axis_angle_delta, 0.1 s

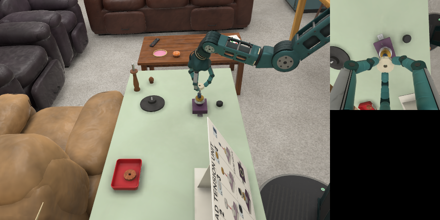R 609 9 134, 0 0 -100, -87 49 0, 36, tips 0 -25 152, 23 13 152, -23 13 152. Base. Camera 294 960 844, 36 -67 -65, -91 -41 -7

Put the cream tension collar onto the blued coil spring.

position: 0.0 0.1 -0.3; gripper: 2.1; thumb: 0.0 0.8 -0.3; index: -1.0 -0.6 -0.4; middle: 1.0 -0.7 -0.4
base: 0.0 0.0 0.0
